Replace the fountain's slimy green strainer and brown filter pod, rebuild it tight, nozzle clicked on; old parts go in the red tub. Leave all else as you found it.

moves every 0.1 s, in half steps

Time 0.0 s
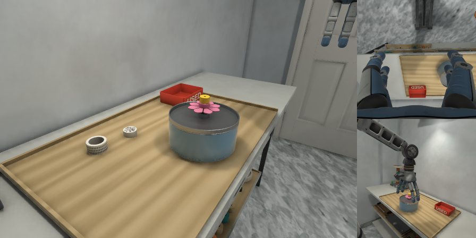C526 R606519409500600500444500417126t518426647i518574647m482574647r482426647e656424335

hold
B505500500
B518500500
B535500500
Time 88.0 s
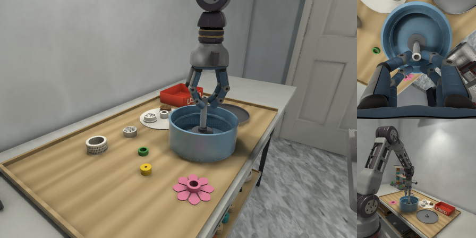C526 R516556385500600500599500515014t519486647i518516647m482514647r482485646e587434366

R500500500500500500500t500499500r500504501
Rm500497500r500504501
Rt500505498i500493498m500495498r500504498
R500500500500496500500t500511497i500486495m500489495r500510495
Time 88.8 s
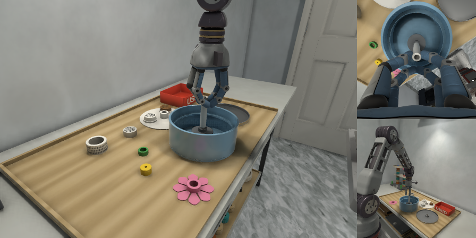C526 R517556385500600500596500529011t519487647i518515646m482505644r482493643e588434366

R515498509500396500500i500480492
R513498513500384500500
R511500515500382500500
R507500515500382500500
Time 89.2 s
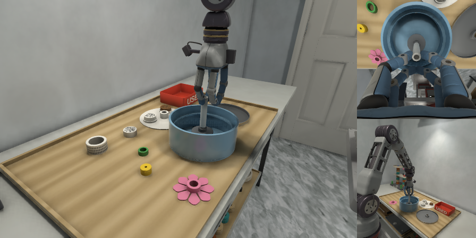C526 R520556387500600500544500590011t519487647i518514647m482504644r482493644e590433366

R504498518500380500500
R500498518500380500500
R498500518498382500500
R494500517498382500500
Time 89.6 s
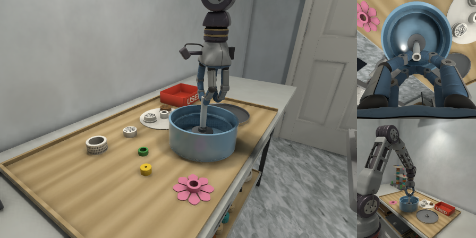C526 R520556390500600500464500593011t519487647i518514647m482504644r482493644e589433368

R489500515500382500500
R487498513500382502500
R485498511500382500500
R483500508500382500500
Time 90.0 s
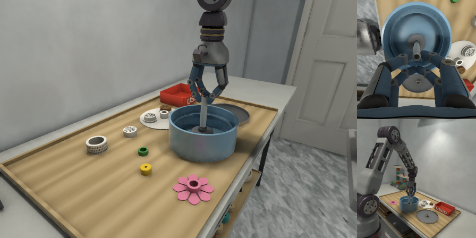C526 R518556393500600500407500537011t519487647i518514647m482504644r482493644e588434369

R480500504500380500500
R482500500498380500500
R482498496500382500500
R483498492500382502500
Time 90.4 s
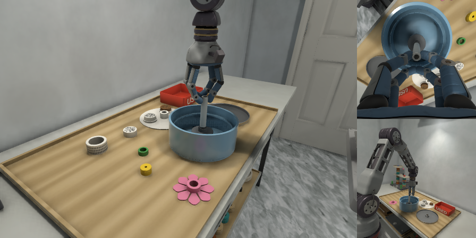C526 R514556393500600500410500457011t519487647i518514647m482504644r482493644e585436370

R485500489500382500500
R489500487498382500500
R491500485498382500500
R494498482500382500500
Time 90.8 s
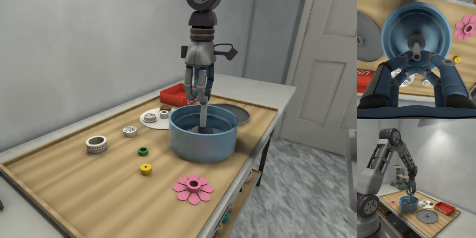C526 R512556391500600500461500408011t519487647i518514647m482504644r482493644e584436369

R498500482500380500500
R502500482500380500500
R506500483500384500500
R509496485500398500500
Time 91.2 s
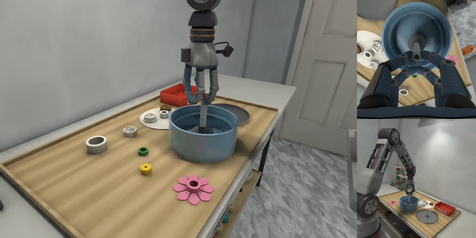C526 R512556387500600500550500413011t519487647i518514647m482504644r482493644e584436367

R509494491498418500500
R506494495498450500500
R502496498500478500500
R500498498500494500500
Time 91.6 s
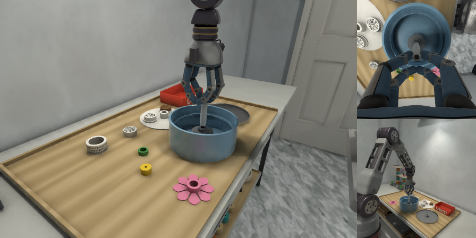C526 R513555386500600500580500440011t519487647i518514647m482504644r482493644e586435366

R500500500
hold
hold
R500498500
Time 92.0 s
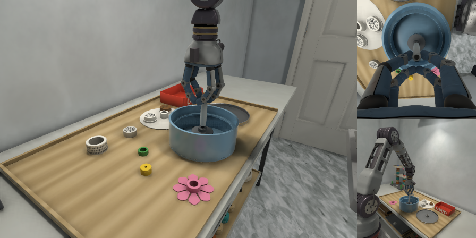C526 R513555386500600500580500440011t519487647i518514647m482504644r482493644e586435366

R500486500
R500470500
R498452498
R496442496500502500500
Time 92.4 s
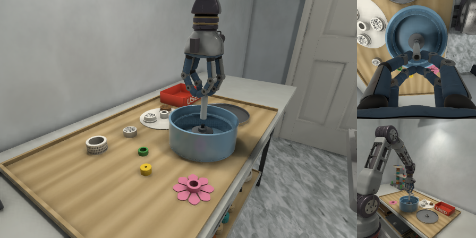C526 R513550385500600500580500440011t519487647i518514647m482504644r482493644e588434366

R487442485500514500500
R475454472500528500500
R459478452500548500500
R446500435500564500500
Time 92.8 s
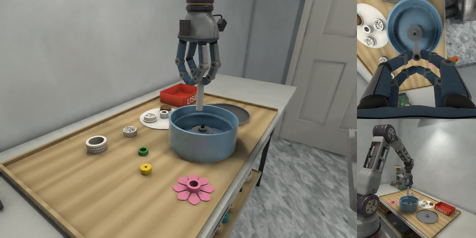C526 R509540380499600500567500426011t519487647i518514647m482504644r482493644e590433363

R435522424500572500500
R434532420500572500500
R434536420500572500500
R436536420500572500500
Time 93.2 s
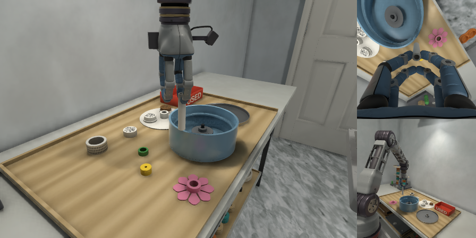C526 R494547362500600500518500402011t519487647i518514647m482504644r482493644e578438358

R438538421500574500500
R440540423500574500500
R445550429500572500500
R452560438500570502500
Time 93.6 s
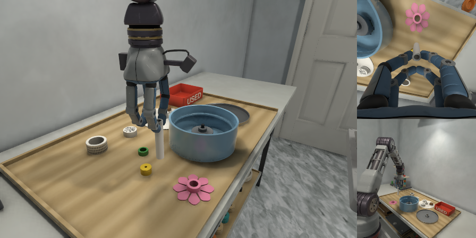C526 R483556347501600500468501405011t519487647i518514647m482504644r482493644e566446352

R468572455500558502500
R481574474498544502500
R493562489498524500500
R498540498t500511496i500485494m500491496r500509496
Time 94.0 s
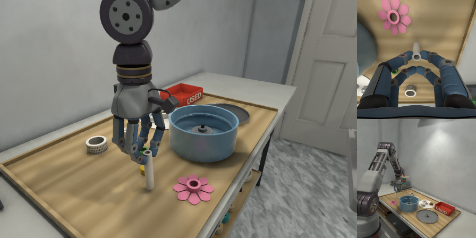C526 R479568342500600500444500417011t519487647i518514647m482504644r482493644e558454348

R500520500t500504499i500495498m500497499r500503499
R500510502500500502500t500499500i500501500m500501500r500499500
hold
R500498500t500499500r500499500
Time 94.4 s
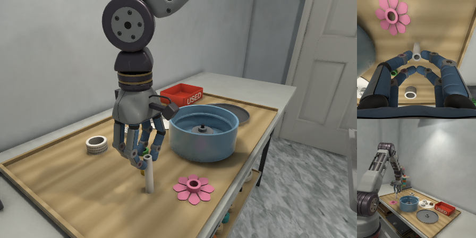C526 R479571342500600500444500417015t519486647i518516647m482506644r482492644e557455348

Rt500499500i500501500m500501500
Rt500497500i500503500m500503500r500497500
Rt500493500i500506500m500510501r500493501
Rt500495500i500505500m500511502r500491502
